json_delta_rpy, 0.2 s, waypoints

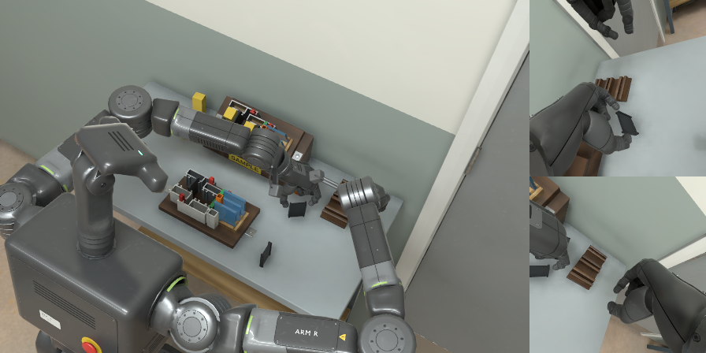R 510 -348 128, 0 0 -100, 100 -2 0, 8, tips 15 31 124, 16 63 125, 7 44 74, -10 40 66, -21 39 60. L 515 -201 59, 0 1 -100, -62 79 1, 31, tips 15 -15 124, 16 -79 125, 7 -44 74, -10 -40 66, -21 -39 60. Base. Camera -345 -509 1277, 57 27 -78, 50 -86 7

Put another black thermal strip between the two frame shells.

{"right": {"position": {"x": 0.0, "y": 0.0, "z": 0.1}, "thumb": {"thumb_x": 0.6, "thumb_y": -0.2, "thumb_z": 0.0}, "index": {"index_x": 0.5, "index_y": -0.7, "index_z": 0.0}, "middle": {"middle_x": 0.0, "middle_y": 0.1, "middle_z": 0.1}, "little": {"little_x": 0.2, "little_y": -0.1, "little_z": 0.0}}, "left": {"position": {"x": 0.1, "y": 0.0, "z": -3.8}, "grip": 0.27, "thumb": {"thumb_x": 0.0, "thumb_y": -2.1, "thumb_z": 0.0}, "index": {"index_x": 0.0, "index_y": 5.0, "index_z": 0.0}, "middle": {"middle_x": -0.1, "middle_y": 0.1, "middle_z": -0.3}, "ring": {"ring_x": 0.0, "ring_y": -0.1, "ring_z": -0.7}, "little": {"little_x": 0.2, "little_y": 0.1, "little_z": 0.0}}}
